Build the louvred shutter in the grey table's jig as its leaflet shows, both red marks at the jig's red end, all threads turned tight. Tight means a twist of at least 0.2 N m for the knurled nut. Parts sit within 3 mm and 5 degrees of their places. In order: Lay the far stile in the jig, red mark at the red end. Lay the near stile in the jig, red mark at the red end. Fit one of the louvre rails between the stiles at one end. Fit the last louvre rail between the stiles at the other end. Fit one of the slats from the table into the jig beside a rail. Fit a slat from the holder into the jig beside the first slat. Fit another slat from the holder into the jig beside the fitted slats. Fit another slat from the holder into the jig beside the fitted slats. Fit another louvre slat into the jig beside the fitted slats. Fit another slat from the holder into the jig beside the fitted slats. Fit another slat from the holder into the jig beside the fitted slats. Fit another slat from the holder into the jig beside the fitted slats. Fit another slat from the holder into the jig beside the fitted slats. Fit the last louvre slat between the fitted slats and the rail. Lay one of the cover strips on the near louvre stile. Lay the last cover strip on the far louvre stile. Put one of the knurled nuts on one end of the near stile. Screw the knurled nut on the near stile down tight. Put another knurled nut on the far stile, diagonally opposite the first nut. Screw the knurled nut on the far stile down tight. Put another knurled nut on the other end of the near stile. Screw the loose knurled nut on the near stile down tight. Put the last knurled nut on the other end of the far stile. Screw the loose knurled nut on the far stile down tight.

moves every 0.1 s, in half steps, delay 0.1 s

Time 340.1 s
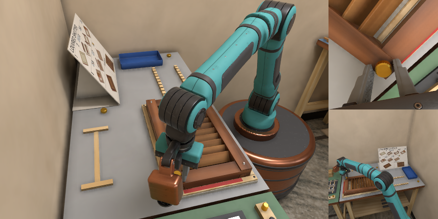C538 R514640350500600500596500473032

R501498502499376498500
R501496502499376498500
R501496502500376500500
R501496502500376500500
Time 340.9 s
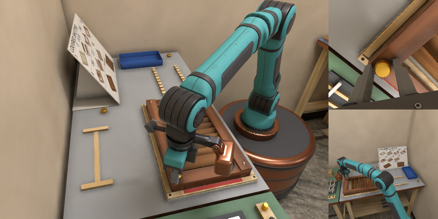C538 R514640350500600499521501598032

R501498502503376501500
R501496502501380502468
R501496502500416500500
R502496503500460500500
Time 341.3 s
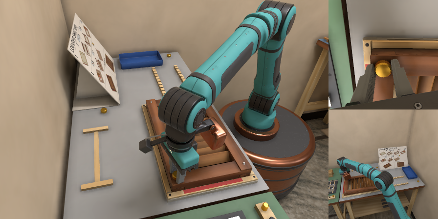C538 R514640350500600500446500584025

hold
R502496503500506500500
R502496503500544500500
R502496503500586500500
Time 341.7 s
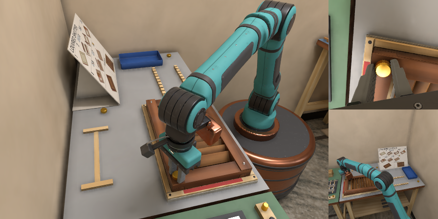C538 R514640350500600500440500580025

R502496503500616500500
R502496503500624500500
R502496503500626500500
R502496503500626500500
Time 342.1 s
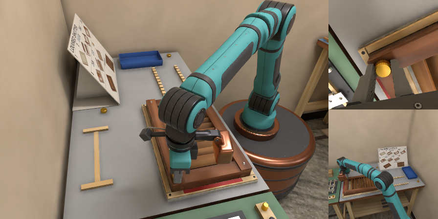C538 R514640350500600500508500600025

R501496504500628500500
R501496504500628500500
R501496504500628500500
R502496503500626500500
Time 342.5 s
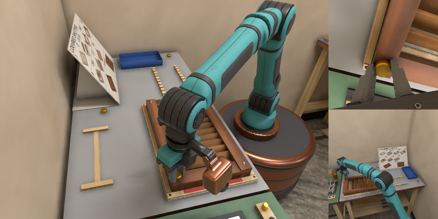C538 R514640350500600500578500562025

R502496503500626500500
R502496503500628500500
R502496503500628500500
R502496503500628500500
